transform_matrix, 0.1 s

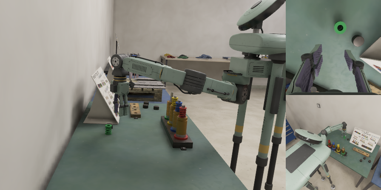R 808 25 117, -2 -1 -100, 57 -82 0, 50. Base. Camera 806 1280 485, -9 -97 -22, -100 8 5
matrix: 0.820 0.573 -0.017 0.808 0.573 -0.820 -0.006 0.025 -0.017 -0.005 -1.000 0.117; gripper: 0.050
base: 0.000 0.000 0.000

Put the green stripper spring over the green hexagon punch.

matrix: 0.820 0.573 -0.003 0.846 0.573 -0.820 -0.001 0.035 -0.002 -0.001 -1.000 0.100
